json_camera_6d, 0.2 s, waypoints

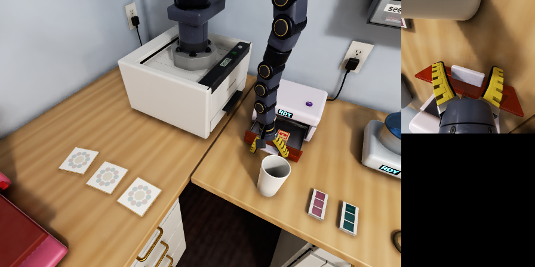R 222 60 719, 21 83 52, -85 -11 52, 72. Camera 605, 0 -68 -73
{"arm": {"position": [0.222, 0.060, 0.719], "rotation": [-0.489, 0.549, -0.678, -0.845, -0.107, 0.523], "gripper": 0.072}}

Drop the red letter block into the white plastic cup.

{"arm": {"position": [0.217, 0.030, 0.691], "rotation": [-0.489, 0.549, -0.678, -0.845, -0.107, 0.524], "gripper": 0.070}}
